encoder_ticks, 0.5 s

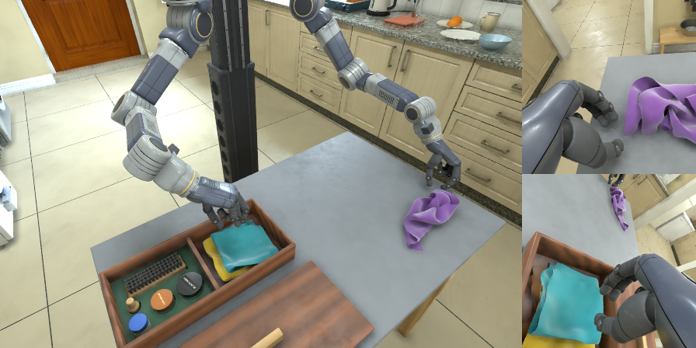R joints 66 56 -64 67 89 -80 -84, 527 -357 131, 19 2 -98, 34 93 9, 24, tips 15 27 124, 24 66 125, 6 66 125, -10 40 66, -22 39 60. L joints 36 42 -50 55 24 -43 44, 671 289 28, 19 -32 -93, -86 -51 0, 24, tips 15 -28 124, 23 -66 125, 6 -66 125, -10 -40 66, -22 -39 60. Torso joints 635. Base. Camera 954 -519 654, -65 39 -65, 53 85 -3
2796,2684,1319,2809,3057,1142,1096,24,15,27,124,24,66,125,6,66,125,-10,40,66,-22,39,60,2460,2524,1478,2670,2325,1554,2543,24,15,-28,124,23,-66,125,6,-66,125,-10,-40,66,-22,-39,60,635,0,0,2048

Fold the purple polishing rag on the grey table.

2796,2684,1319,2809,3057,1142,1096,24,15,27,124,24,66,125,6,66,125,-10,41,65,-22,39,60,2423,2532,1482,2639,2313,1572,2565,24,15,-27,124,23,-66,125,6,-66,125,-10,-41,66,-21,-39,60,635,0,0,2048
